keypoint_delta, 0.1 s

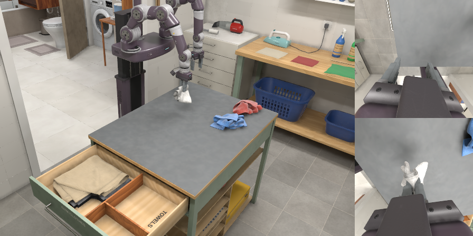R 75 900 1811, 1 100 -1, 74 -1 -67, 11. L 175 889 2155, 1 100 0, -75 0 -66, 69. Base. Camera 1911, 2 52 85, 100 -4 0

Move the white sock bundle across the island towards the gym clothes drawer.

R468500468508500490497499494 L500500500 B500500500
